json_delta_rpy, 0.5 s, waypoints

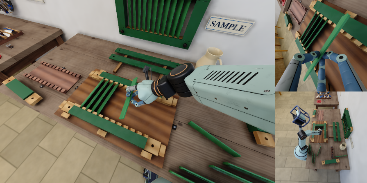R 255 361 113, -5 69 -72, 13 -71 -69, 4, tips 0 -12 146, 7 6 144, -6 6 144. Base. Head 23 56. Camera 42 238 517, 51 22 -83, 39 -92 0

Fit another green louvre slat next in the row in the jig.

{"arm": {"position": {"x": -12.4, "y": 53.5, "z": -39.1}, "rotation": {"roll": 3.8, "pitch": 6.0, "yaw": -6.0}, "grip": 0.00, "thumb": {"thumb_x": 0.0, "thumb_y": 11.9, "thumb_z": -6.6}, "index": {"index_x": -8.5, "index_y": -7.7, "index_z": -5.7}, "middle": {"middle_x": 8.9, "middle_y": -8.1, "middle_z": -6.9}}}
